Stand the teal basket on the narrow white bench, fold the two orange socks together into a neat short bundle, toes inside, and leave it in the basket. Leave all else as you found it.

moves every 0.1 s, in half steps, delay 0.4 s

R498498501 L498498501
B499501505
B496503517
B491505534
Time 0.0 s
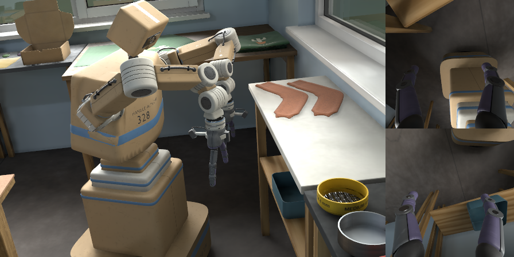C523 R504668556500600500534500594126t500426646i500574647e454582539 L518693658500600500466500406126t500575646i500426647e526601706

B487507550
B484509561
B482510568
B481510571
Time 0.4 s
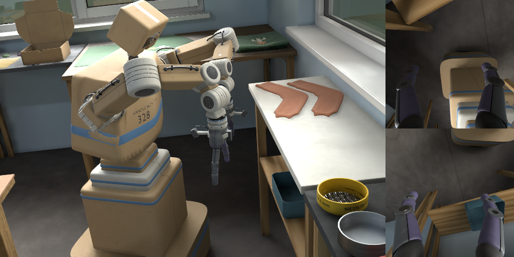C523 R507669562500600500529500596126t500426646i500574647e458582543 L517693665500600500471500404126t500575646i500426647e522601713

B483509565
B485508558
B489506543
R499498498 B493504527
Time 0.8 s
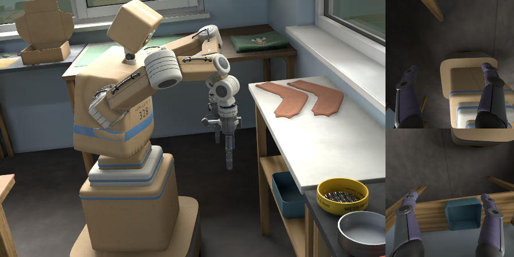C523 R518668590500600500508500600126t500426646i500574647e472582558 L505693693500600500492500400126t500575646i500426647e503601738

hold
hold
hold
hold
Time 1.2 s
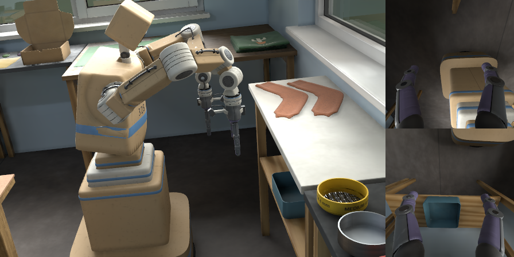C523 R521668605500600500497500600126t500426646i500574647e481582571 L498693705500600500503500400126t500575646i500426647e488601753

hold
R503504498503510498500t500508500i500492500
R509514495508520494500t500512500i500488500
R514526492511532488500t500511500i500489500
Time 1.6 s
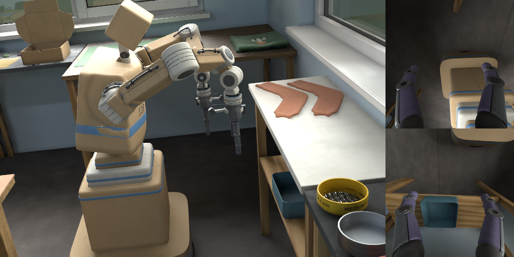C523 R522668605500600500497500600126t500426646i500574647e481582571 L497693706500600500503500400126t500575646i500426647e487601753

R520534489514540486500t500508499i500490499
R524540489518548484500t500506500i500489500
R527542486519554482500t500505500i500489500
R527544486518556481500t500506500i500488500
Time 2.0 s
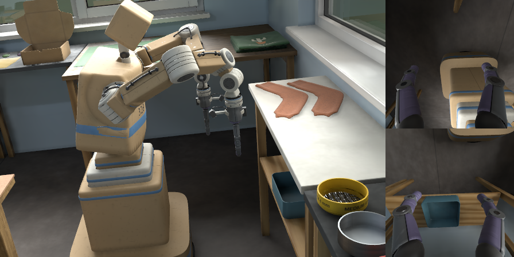C523 R524673604506600505514494599107t500438646i500561647e481585567 L497693706500600500503500400126t500575646i500426647e487601753

R527544486518556481500t500507500i500489500e495542465
R527544489518554481500t500508500i500489500
R527544489521554481500t500508500i500488500
R527544489521554481500t500508500i500488500
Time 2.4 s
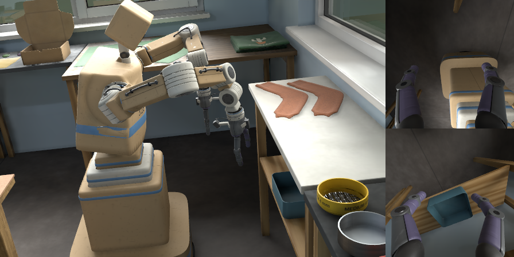C523 R531682602522597513548478585085t500446646i500547647e480595556 L497693705500600500503500400126t500575646i500426647e487601753

R526544487518554481500t500508500i500490500
R527546489518556481500t500508500i500495500
R525544490518554481500t500511500i500497500e511544504
R525542490518550481500t500504500e512542508
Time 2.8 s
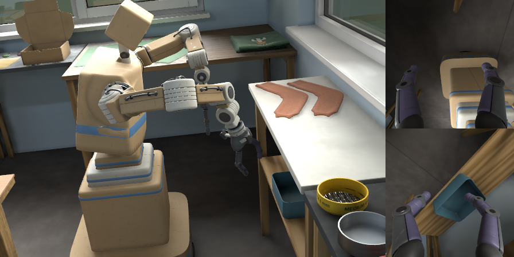C523 R537691599537592514570462560064t500455646i500535647e479604550 L497693705500600500503500400126t500575646i500426647e487601753

R524538491516546482500t500506499i500488497
R518530494513538487500t500505500i500499500
R513518497510526490500t500509499i500490498
R506508501505514493500t500502500i500505501
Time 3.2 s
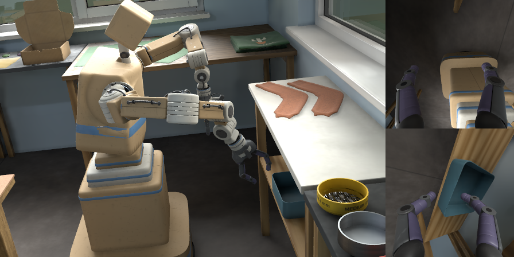C523 R543700597553584508581446524048t500465646i500530647e481613550 L497693705500600500503500400126t500575646i500426647e487601753

hold
hold
hold
hold
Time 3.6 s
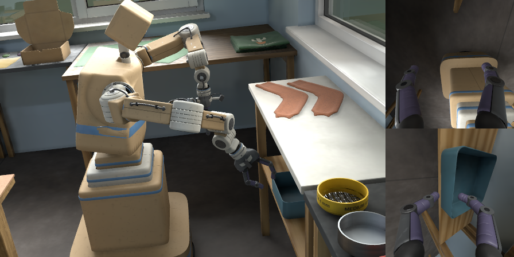C523 R546706595560580502580440503034t500472646i500523646e482619551 L497693705500600500503500400126t500575646i500426647e487601753

hold
hold
R498494501
hold
R498494501
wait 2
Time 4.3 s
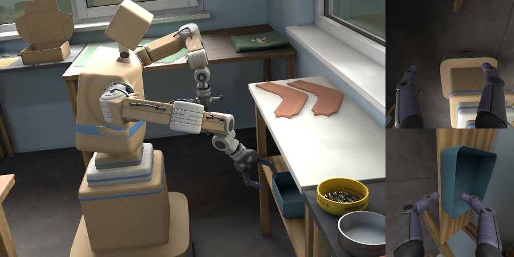C523 R546705596561580502579439503042t500470646i500529647e482619552 L497693705500600500503500400126t500575646i500426647e487601753

R507502499t500502500i500497500
R516508498t500510498i500485496
R522514495t500503500i500494499
R525520496t500511498i500485496
R526528494t500501501i500499501
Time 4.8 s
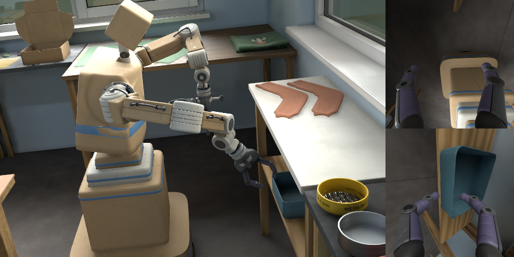C523 R547706596561580502579439503041t500471646i500528647e483619552 L497693706500600500503500400126t500575646i500426647e487601753

R522534495t500510497i500487496
R513532497500500500500t500497502i500507503e511518517
R506528501t500501502i500500503
R501522502t500501502
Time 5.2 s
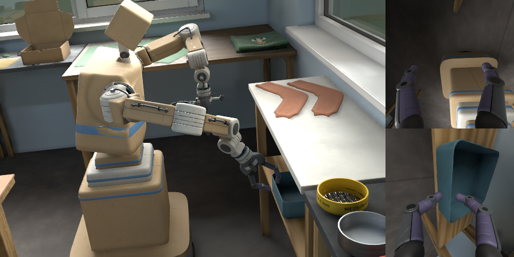C523 R553712594560580502580440503019t500480645i500516644e484622554 L497693706500600500503500400126t500575646i500426647e487601753

R500516500t500505500i500497501
Rt500506500i500495500
Rt500505500i500494500
Rt500499500i500494500
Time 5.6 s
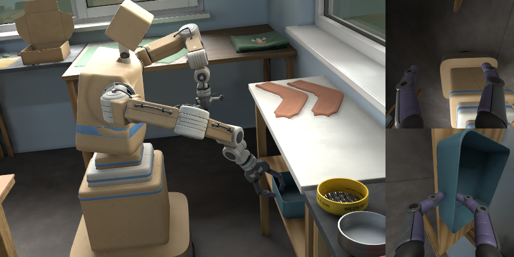C523 R555717594560580502580440503018t500482646i500516647e485626556 L497693706500600500503500400126t500575646i500426647e487602753

Ri500494500
Ri500494500
Rt500505499i500495498
Rt500513496i500486492
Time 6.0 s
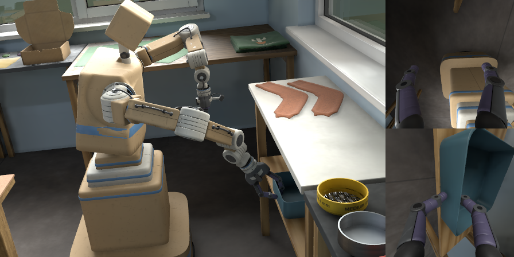C523 R555719594560580502580440503007t500486646i500510647e486627557 L497693706500600500503500400126t500575646i500426647e487602753

Rt500520491i500475484
Rt500523487i500468478
R498496501t500522488
R498494501i500468478
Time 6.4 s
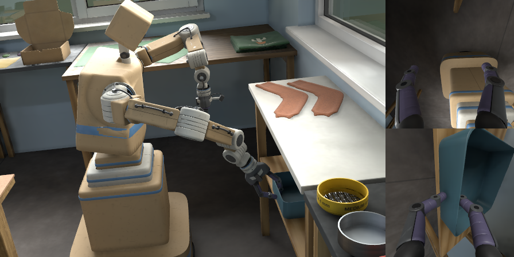C523 R555719594560580502580440503002t500487646i500506646e486627557 L497693706500600500503500400126t500575646i500426647e487602753

R496488501
R490478500
R483468498
R477462493
R466462483499502498500
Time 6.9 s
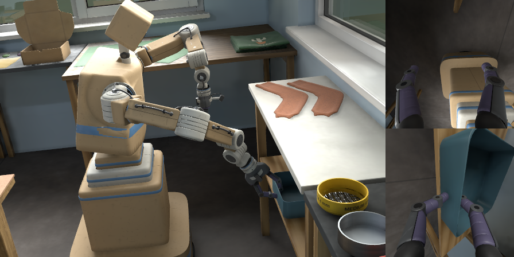C523 R554718594560580502580440503000t500490644i500506646e485627556 L497693705500600500503500400126t500575646i500426647e487602753

R456468471499504498500
R444480458500506500500e465486456
R435488447500508500500e452498446
R431490442502508499500e437510440
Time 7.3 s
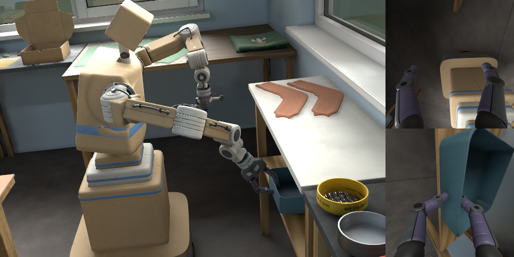C523 R549711592560580501580440502000t500490644i500506646e483623552 L497693705500600500503500400126t500575646i500426647e487602753

R432492439499510498500
R432494439499510498500
R430496441500508500500
R427496440500508500500
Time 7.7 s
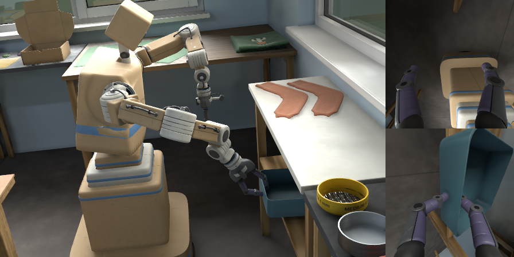C523 R537709582560580499580440498000t500490644i500506646e472622540 L497693705500600500503500400126t500575646i500426647e487601753

R428494442499508498500
R428496445499508498500
R425496444499508498500
R425496444500508500500
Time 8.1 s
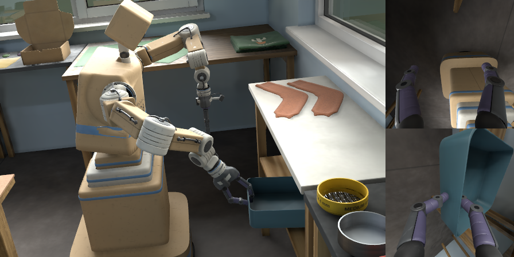C523 R523709569560580495580440493000t500490644i500506646e456623529 L497693705500600500503500400126t500575646i500426647e487601753

R427496443502508499500
R428496445500508497500
R429496446499508498500
R429496446499508498500
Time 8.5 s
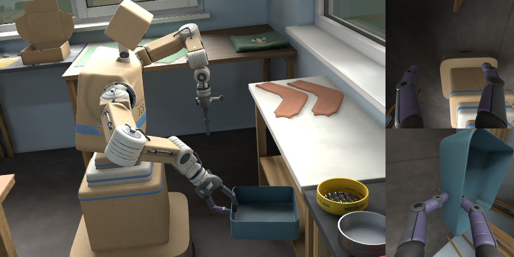C523 R505709555559580491579440488000t500490644i500506646e434624522 L497693705500600500503500400126t500575646i500426647e487601753

R440496453499506498500
R453496463500504500500
R466496473500504500500
R482496486
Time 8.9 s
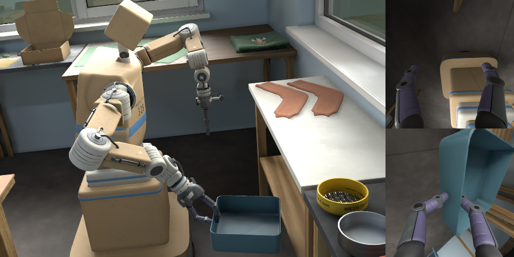C523 R491709544559580488578440484000t500490644i500506646e411623523 L497693705500600500503500400126t500575646i500426647e487602753

hold
R498496501
hold
hold
